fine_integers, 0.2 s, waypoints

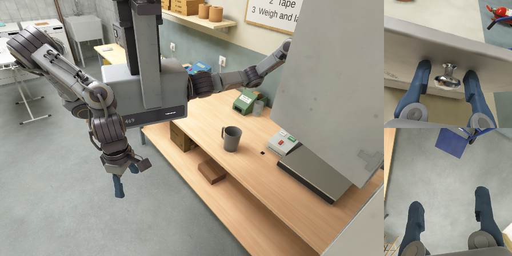R 365 -136 1332, 8 7 -99, 82 -57 2, 72. L 302 441 1534, 66 -75 0, 0 0 -100, 46. Base. Camera 789 -122 1820, -73 30 -61, 36 93 2
36544,-13631,133199,-27624,-14371,-1531,7200,30176,44137,153411,-6825,18021,-17940,4635,0,0,0

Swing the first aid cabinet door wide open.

36546,-13632,133201,-27623,-14370,-1533,7200,29956,44201,153411,-6894,17964,-17884,7200,7,0,-3
